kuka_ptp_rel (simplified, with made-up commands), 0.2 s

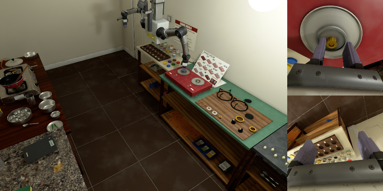R joints 69 124 -63 132 105 -89 28, 199 -530 1138, 0 0 -100, -29 -96 0, 94. L joints -16 119 -94 122 -84 -19 -59, -26 591 900, 0 0 -100, 78 63 0, 40. Torso joints 372. Base. Camera 1451 2110 2165, -39 -67 -63, -86 51 -1

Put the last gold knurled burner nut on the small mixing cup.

R: PTP_REL {A1 0.01, A2 0.01, A3 0.13, A4 -0.06, A5 0.09, A6 -0.12, A7 -0.04}
L: PTP_REL {A1 -7.95, A2 0.90, A3 5.13, A4 -7.63, A5 -17.63, A6 -4.64, A7 20.48}
